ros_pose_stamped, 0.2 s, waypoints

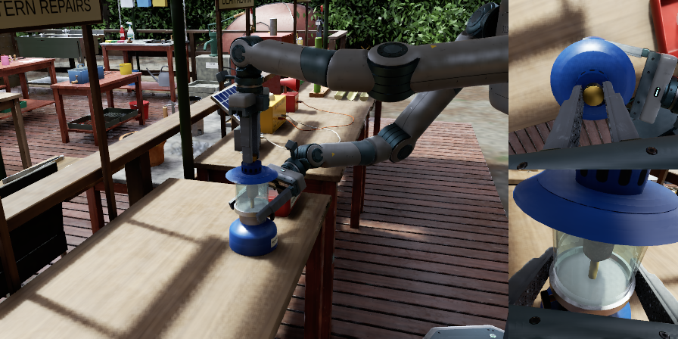R 800 33 912, 72 61 -34, 65 -76 0, 97. L 786 20 1057, 0 0 -100, -49 -87 0, 27. Base. Camera 807 1144 1442, -2 -94 -35, -100 3 -2
right_pose: {position: {x: 0.7998, y: 0.0334, z: 0.9125}, orientation: {x: -0.769, y: -0.281, z: -0.538, w: 0.199}}
right_gripper: {position: 0.0971}
left_pose: {position: {x: 0.7857, y: 0.0201, z: 1.0575}, orientation: {x: -0.967, y: 0.256, z: 0.000, w: 0.001}}
left_gripper: {position: 0.0267}
base: {forward: 0.0000, left: 0.0000, turn_left: 0.000}

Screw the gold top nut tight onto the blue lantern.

right_pose: {position: {x: 0.8000, y: 0.0331, z: 0.9130}, orientation: {x: -0.769, y: -0.280, z: -0.539, w: 0.199}}
right_gripper: {position: 0.0871}
left_pose: {position: {x: 0.7854, y: 0.0215, z: 1.0573}, orientation: {x: -0.843, y: 0.538, z: 0.000, w: 0.001}}
left_gripper: {position: 0.0000}
base: {forward: -0.0001, left: 0.0001, turn_left: 0.000}
